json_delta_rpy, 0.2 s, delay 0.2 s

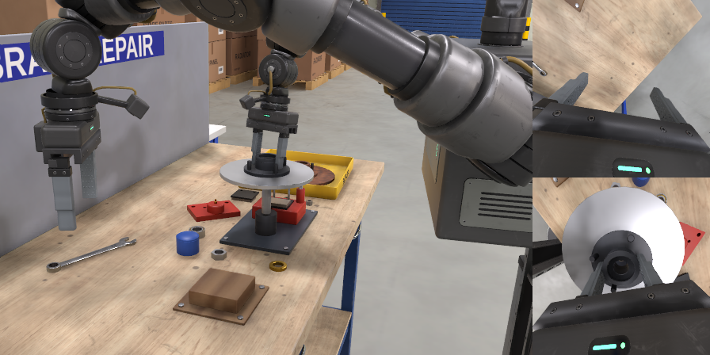R 474 -252 186, 7 16 -98, 93 -37 0, 54. L 622 309 271, 0 0 -100, -27 96 0, 110. Base. Camera 233 946 544, 19 -93 -31, -98 -21 3

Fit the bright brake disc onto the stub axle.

{"right": {"position": {"x": -0.1, "y": 0.4, "z": -1.5}, "grip": 0.40}}
